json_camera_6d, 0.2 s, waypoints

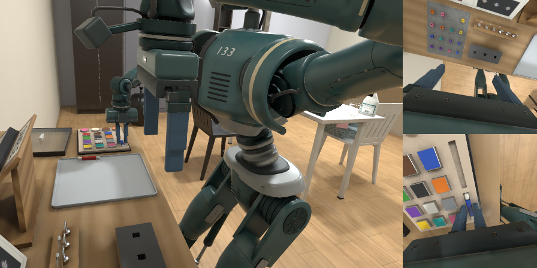R -306 22 1103, -6 96 28, 92 -5 39, 16. L -54 10 382, -9 93 34, -37 -35 86, 110. Base. Camera 455, 9 -93 -34
{"right": {"position": [-0.306, 0.022, 1.103], "rotation": [-0.388, -0.279, 0.878, 0.920, -0.053, 0.389], "gripper": 0.016}, "left": {"position": [-0.054, 0.010, 0.382], "rotation": [-0.923, 0.050, -0.381, -0.373, -0.353, 0.858], "gripper": 0.110}, "base": [0.000, 0.000, 0.000]}

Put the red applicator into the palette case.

{"right": {"position": [-0.306, 0.017, 1.101], "rotation": [-0.388, -0.278, 0.879, 0.919, -0.053, 0.390], "gripper": 0.016}, "left": {"position": [-0.054, 0.010, 0.382], "rotation": [-0.923, 0.049, -0.381, -0.373, -0.352, 0.858], "gripper": 0.110}, "base": [0.000, 0.000, 0.000]}
